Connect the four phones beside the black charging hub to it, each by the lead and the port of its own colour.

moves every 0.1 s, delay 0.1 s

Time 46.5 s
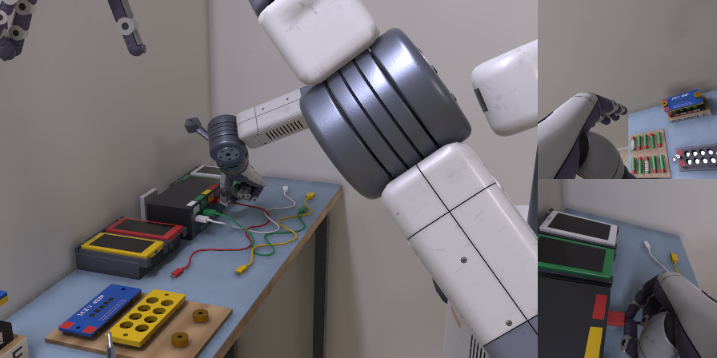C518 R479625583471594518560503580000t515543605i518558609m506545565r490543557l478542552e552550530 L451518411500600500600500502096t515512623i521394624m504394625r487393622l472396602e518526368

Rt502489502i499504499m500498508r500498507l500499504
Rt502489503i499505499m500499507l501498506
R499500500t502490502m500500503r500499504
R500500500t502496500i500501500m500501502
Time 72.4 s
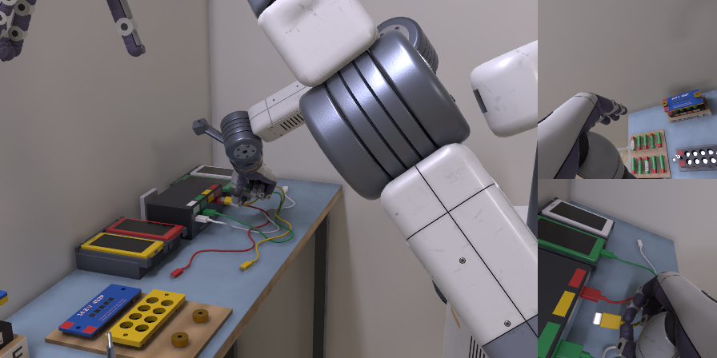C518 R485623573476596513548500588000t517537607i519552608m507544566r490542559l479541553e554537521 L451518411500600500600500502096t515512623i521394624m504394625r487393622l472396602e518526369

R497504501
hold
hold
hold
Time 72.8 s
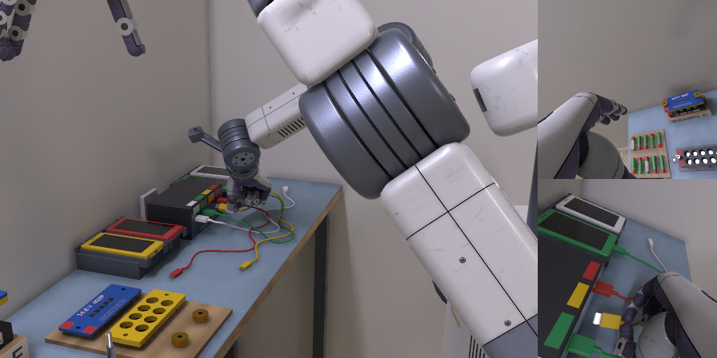C518 R483625573476596512545500589000t517537607i519552608m507544566r490542559l479541553e552539523 L451518411500600500600500502096t515512623i521394624m504394625r487393622l472396602e518526369

R499501501494504501500
R498501501489509501500
R497501501486511501500
R498502501487511501500
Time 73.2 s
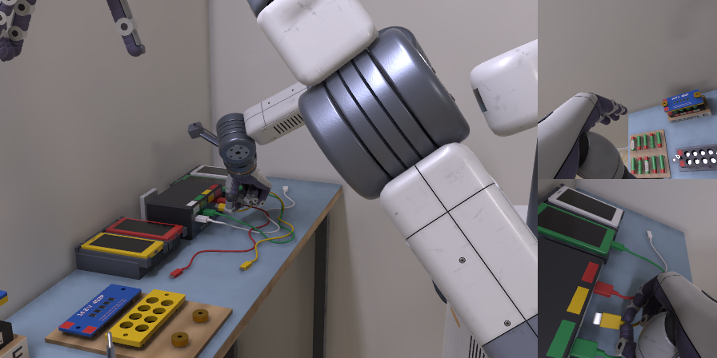C518 R483626573475597505552509585000t517537607i519552608m507544566r490542559l479541553e553541525 L451518411500600500600500502096t515512623i521394624m504394625r487393622l472396602e518526369

R499502501491507501500
hold
R500500500
hold
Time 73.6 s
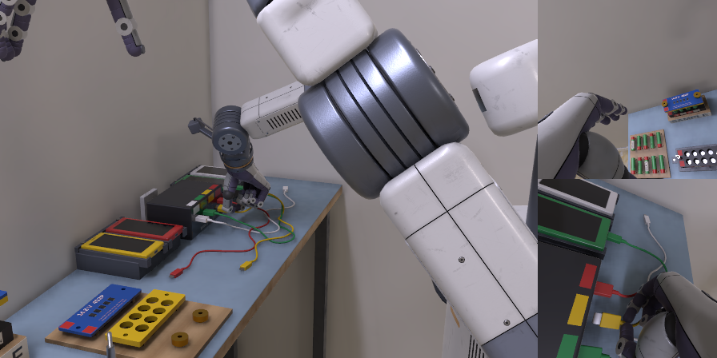C518 R482626573474596497558518579000t517537607i519552608m507544566r490542559l479541553e552545527 L451518411500600500600500502096t515512623i521394624m504394625r487393622l472396602e518526369

hold
R498499500500502500500
R496499501
R495499501
R495500502
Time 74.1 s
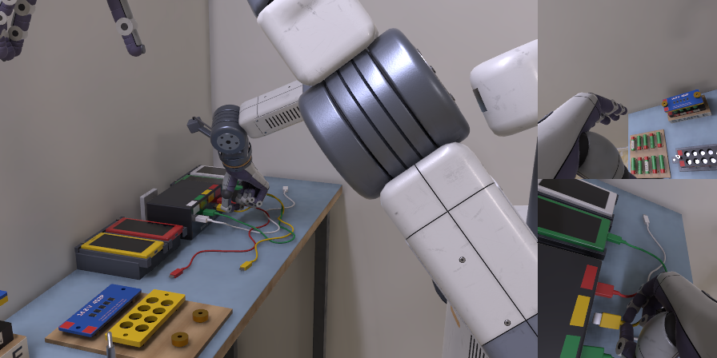C518 R481626573474596497560519578000t517537607i519552608m507544566r490542559l479541553e551545527 L451518411500600500600500502096t515512623i521394624m504394625r487393622l472396602e518526369

R493500502
R492500502
Ri500496498
R496500501t502505498i501495498m500500499r500500499
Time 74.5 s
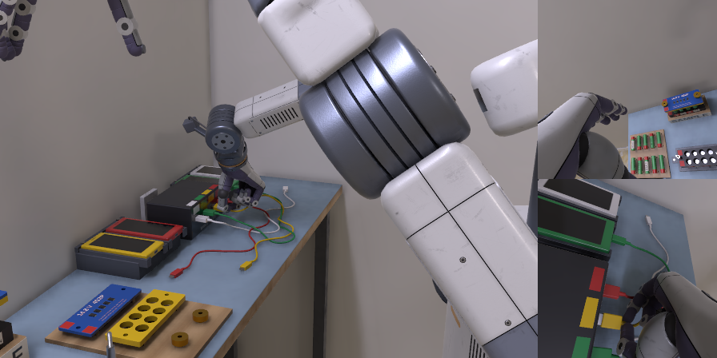C518 R479626574474597497560518578000t516538607i519552608m507544566r490542559l479541553e549546527 L451518411500600500600500502096t515512623i521394624m504394625r487393622l472396602e518526369

Rt503505497i501494497m500500498r500500498l500500499
Rt503506497l500501498
Rt503507496i501493496m500501498r500501498
R496499501497500502500i501492496
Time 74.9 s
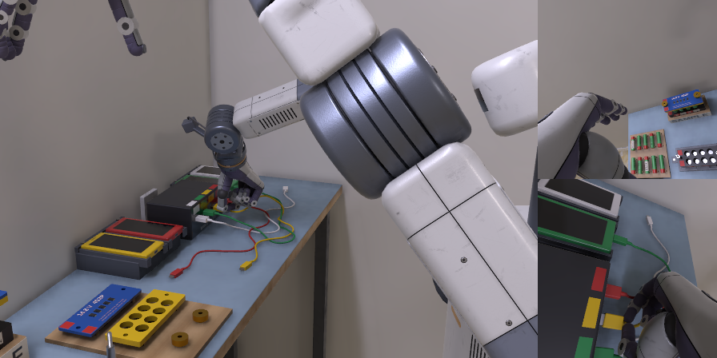C518 R479626574474597497560518578000t515538606i519553608m507544564r490542557l478541552e549546528 L451518411500600500600500502096t515512623i521394624m504394625r487393622l472396602e518526369

R495499501490500504500
hold
R495500501502500499500
R495500500513500496500e483485486
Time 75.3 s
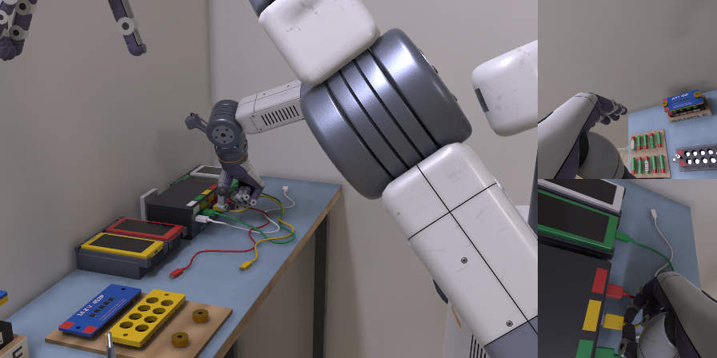C518 R479626574471595489559527576000t514538606i519552608m507545563r490543556l478542551e551549530 L451518411500600500600500502096t515512623i521394624m504394625r487393622l472396602e518526369

R495500499518500494500
hold
R496500501498500501500
R496500501491499504500
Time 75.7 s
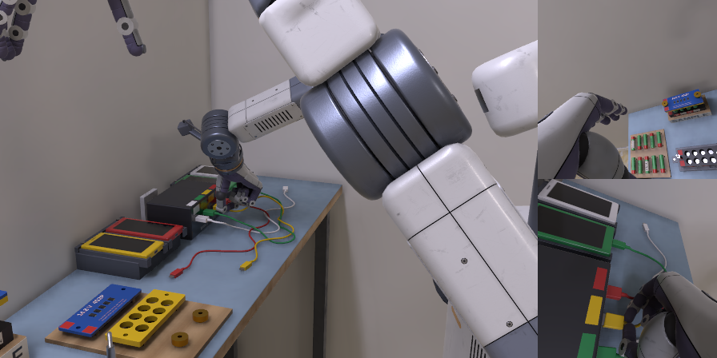C518 R479626574477597506561510579000t514538606i519552608m507545563r490543556l478542551e545543525 L451518411500600500600500502096t515512623i521394624m504394625r487393622l472396602e518526369

R496500501493499503500
hold
hold
hold
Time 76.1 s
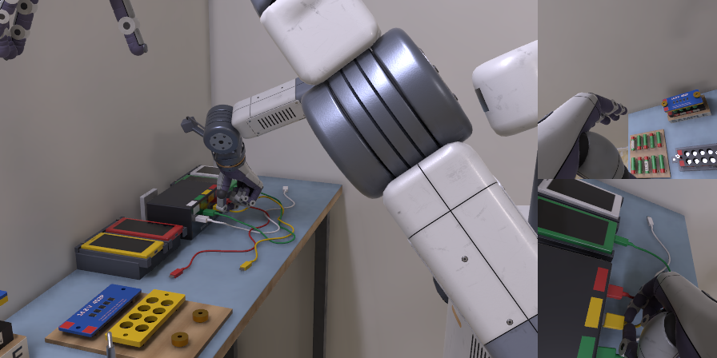C518 R478626574474596498560518578000t514538606i519552608m507545563r490543556l478542551e548545527 L451518411500600500600500502096t515512623i521394624m504394625r487393622l472396602e518526369

hold
R494499502
R492497502
R490497502
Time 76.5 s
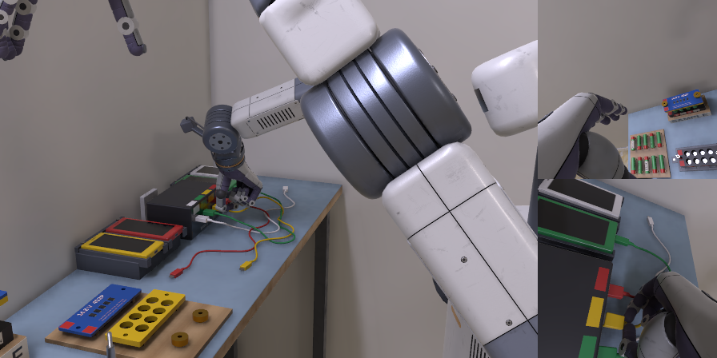C518 R478626574474597498560518578000t514538606i519552608m507545563r490543556l478542551e548546527 L451518411500600500600500502096t515512623i521394624m504394625r487393622l472396602e518526369

R489498502
R490500502
R490499501500500501500
hold
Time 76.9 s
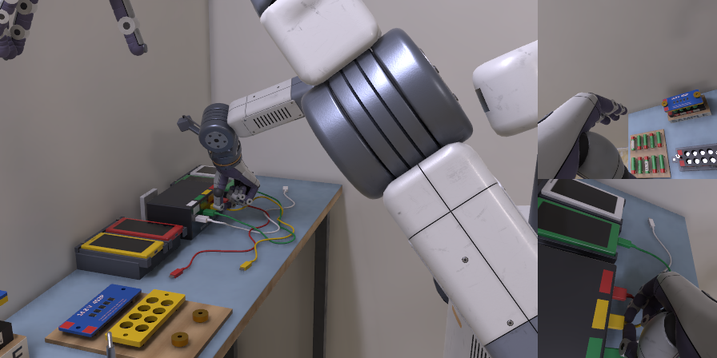C518 R477625575475597498560518578000t514538606i519553608m507545563r490543556l478542551e546546527 L452518411500600500600500502096t515512623i521394624m504394625r487393622l472396602e518526369

R490500501
hold
hold
R496500501
R501500500
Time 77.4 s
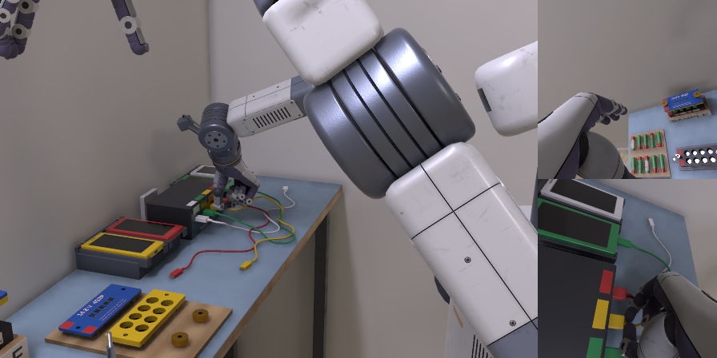C518 R477625575474597498561518577000t514539606i519553608m507545563r490543556l478542551e546546527 L452518411500600500600500502096t515512623i521394624m504394625r487393622l472396602e518526369

R502500500t504503498i501496497m500500502r500499501l501499501
Rt504498499i500504499m500499503r499500504l501497503
Rt503494501i499509500m500499509r500498505l501498507
Rt503493501i499510500m500499505r500498508
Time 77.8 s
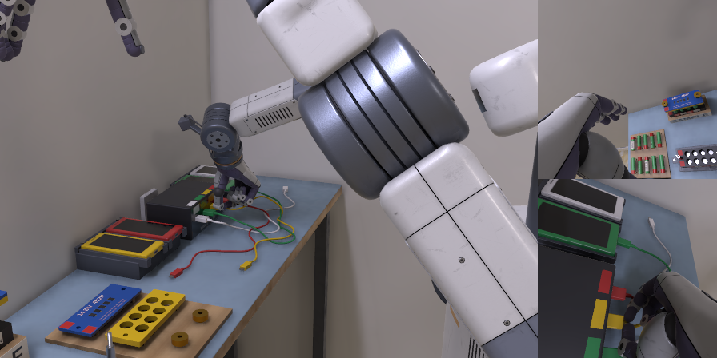C518 R477625575474596498560518578000t516537606i519554607m507544566r490542559l479540553e548546527 L451518411500600500600500502096t515512623i521394624m504394625r487393622l472396602e518526369

Rt502493502i498509501m500500504l500500504
Rt502494501m500500502r500499503
Rt503496501i499505501m500500504r500500501l500500501
R500499500
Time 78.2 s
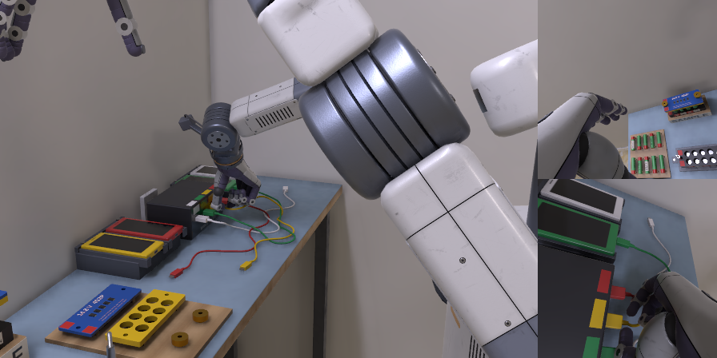C518 R477625574473596498560518578008t517530607i518563607m507544572r490540565l479539559e548546527 L451518411500600500600500502096t515512623i521394624m504394625r487393622l472396602e518526369

R501495500t500501500l500500501
R504489502500501500500i499503501
R513483512501504500500
R523480523503509499500i500499500
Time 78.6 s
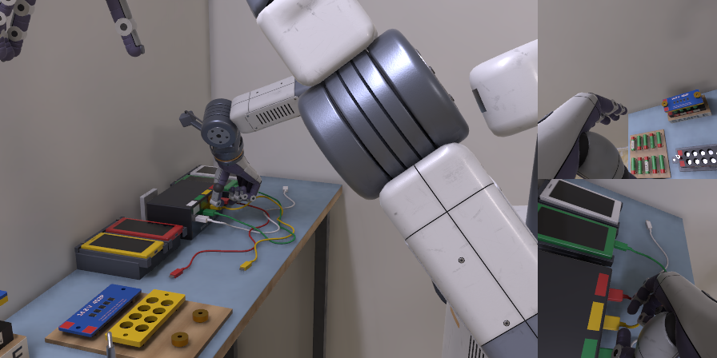C518 R478622575474596498561518577010t518530607i517566608m507544574r490540566l479539560e548545527 L451518411500600500600500502096t515512623i521394624m504394625r487393622l472396602e518526369

R530485535505513498500
R532493542506516498500i500497500e502501501
R532500545506517498500i500498500e498505503
R532501546507517498500e496508504
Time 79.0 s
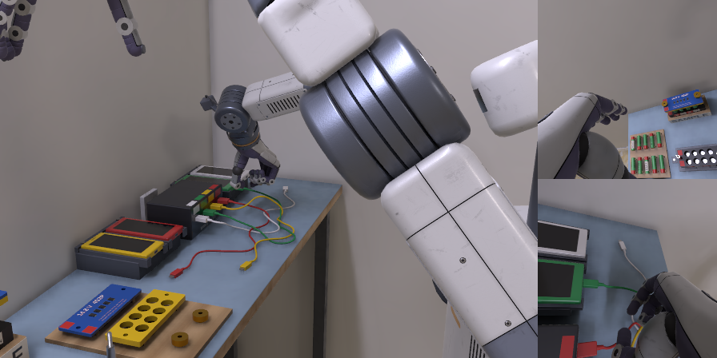C518 R490617589476597509574512566009t518531607i517564608m507544574r490540566l479539560e552544527 L451518411500600500600500502096t515512623i521394624m504394625r487393622l472396602e518526369

R532501546507517498500e494512506
R532501545507517499500e493515507
R532502546507518499500e490519509
R529507545507517498500
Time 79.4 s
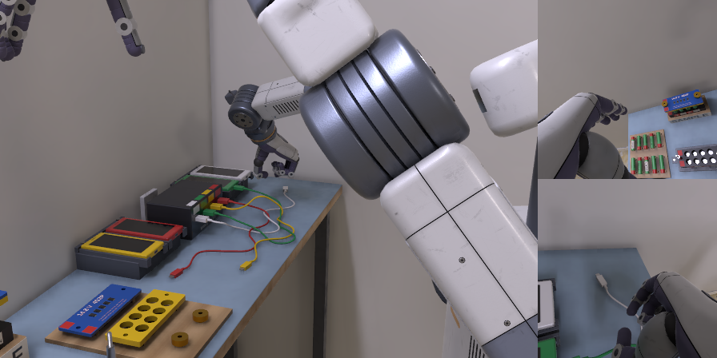C518 R504618607482596522588506548008t518531607i518564608m507544574r490540566l479539560e550548529 L451518411500600500600500502096t515512623i521394624m504394625r487393622l472396602e518526369

R520519539506516498500
R510532530505513498500
R504527519504509499500
hold
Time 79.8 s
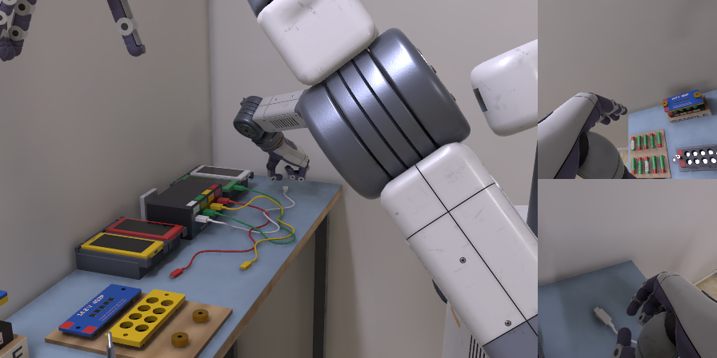C518 R512626622490594532596500529008t518531607i518564608m507544574r490540566l479539560e542561534 L451518411500600500600500502096t515512623i521394624m504394625r487393622l472396602e518526368

R500500501
hold
hold
R499508502
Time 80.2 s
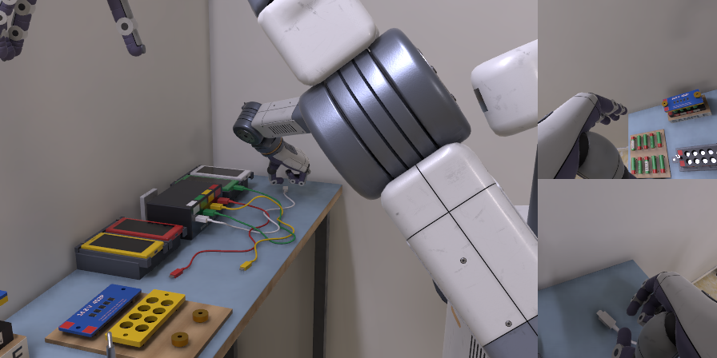C518 R512627623491594533596500528008t518531607i518564608m507544574r490540566l479539560e540565534 L451518411500600500600500502096t515512623i521394624m504394625r487393622l472396602e518526368

R498515504
R498517504
R498515504
R499512502
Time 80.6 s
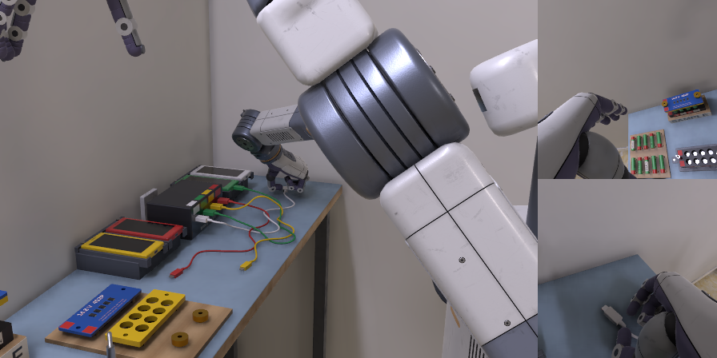C518 R511632624491594533596500528008t518531607i518564608m507544574r490540566l479539560e539568535 L451518411500600500600500502096t515512623i521394624m504394625r487393622l472396602e518526368

R500510501
R500506500
hold
Rt499499500
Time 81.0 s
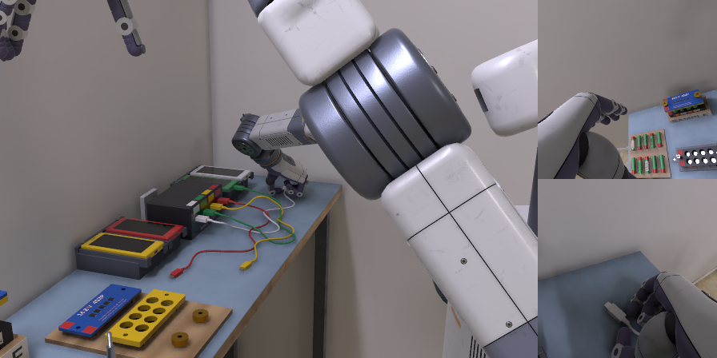C518 R511634624491594534596500528008t518531606i518563608m507544574r490540566l479539560e538570535 L451518411500600500600500502096t515512623i521394624m504394625r487393622l472396602e518526368

Rt499503500i501495500
Rt499504500
hold
Ri499500500
Rt500500499i500498499m500500499l500500499
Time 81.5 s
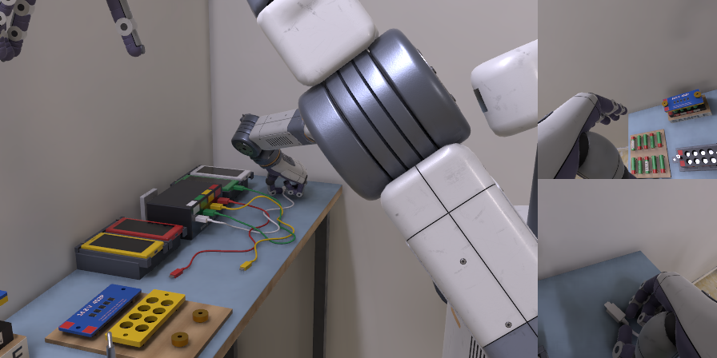C518 R511634624490594534596500528003t518534606i519559607m507544574r490540566l479539560e538570535 L451518411500600500600500502096t515512623i521394624m504394625r487393622l472396602e518526368

Rt500503498i501496498m500500497r500500497l500500497
R501505501t500505498i501494498l501500497
R500504503m500500497r500500497
R499503504t500504499i500496499m500500497r500500497l501501498
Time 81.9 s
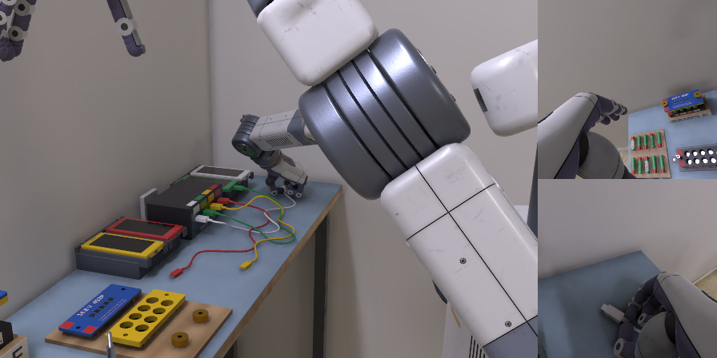C518 R511635624491594533596500528000t518537604i519555605m507544571r490540563l479539557e538571535 L451518411500600500600500502096t515512623i521394624m504394625r487393622l472396602e518526368

R499503505t500502500i500498500m500500497l501501498
R499503506t500501501i500499501m500500497r500500497l500500498
Rm500500497r500500497l500500498
Rt500500501m500500497r500501498l500500498
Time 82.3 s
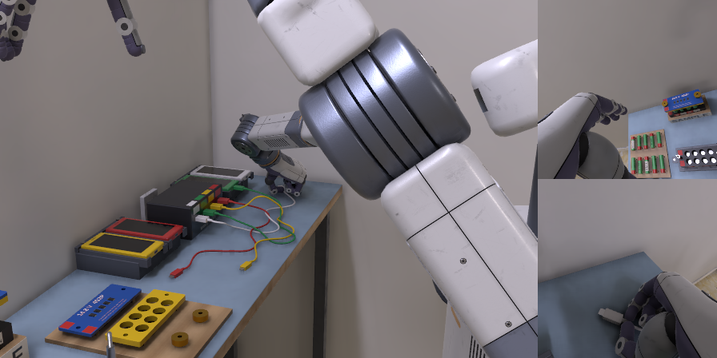C518 R511635626491594533596500528000t518538604i519554606m507544568r490540560l479540554e536573535 L451518411500600500600500502096t515512623i521394624m504394625r487393622l472396602e518526368

R500504501i500500501l500501499
Ri500499501m500500501r499501501l500500501
Rt500501500i500498500
hold
Rt500502500
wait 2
R500500501
R500495500
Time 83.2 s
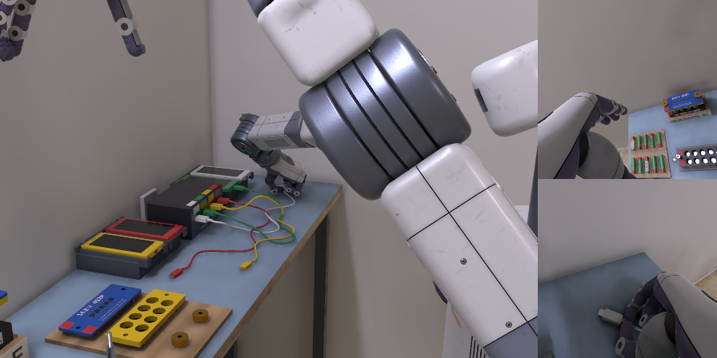C518 R511635626491594533596500528000t518538605i519554606m507544567r490541560l478540554e536573535 L451518411500600500600500502096t515512623i521394624m504394625r487393622l472396602e518526368

R500490499
R500485497500499500500t500503499i500497499
R500481494500495500500t500502500i500498500m500500499r500501499l500500499
R500480493499490499500e519473498
